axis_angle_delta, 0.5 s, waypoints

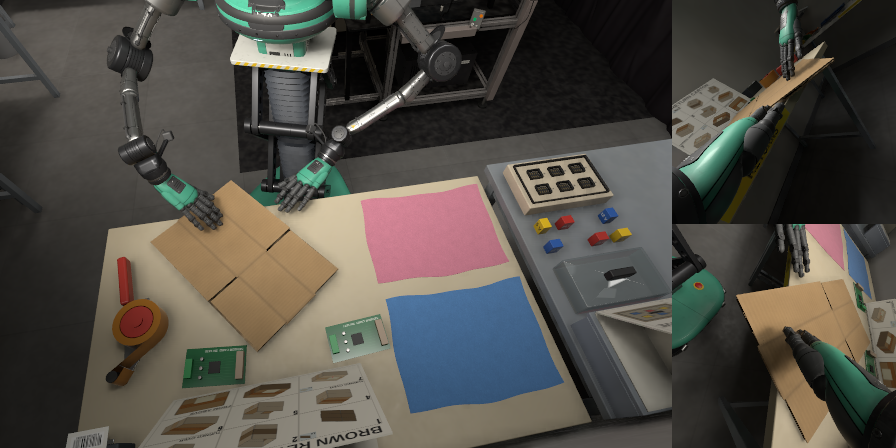R 457 -205 824, 11 -27 -96, 15 96 -25, 29, tips 56 104 74, 27 143 97, 4 153 102, -18 145 97, -39 120 88. L 328 97 764, 31 -20 -93, -77 52 -37, 28, tips 56 -104 74, 27 -143 96, 5 -150 107, -18 -145 97, -39 -120 89. Base. Camera 965 289 1711, -51 -7 -86, -14 99 0

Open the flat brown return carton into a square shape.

right position: -0.1 -0.3 -0.6; rotation: -0.94 0.34 0.01 2.4; gripper: 1.4; thumb: 0.0 0.0 0.0; index: 0.1 -0.1 0.0; middle: 0.3 -1.0 1.0; little: 0.0 0.2 -0.3
left position: 2.1 1.7 -0.2; thumb: 0.0 0.1 0.0; index: 0.0 0.0 0.0; middle: 0.0 -0.3 -0.4; ring: 0.0 0.0 0.0; little: -0.1 -0.2 -0.3
base: 0.0 0.0 0.0
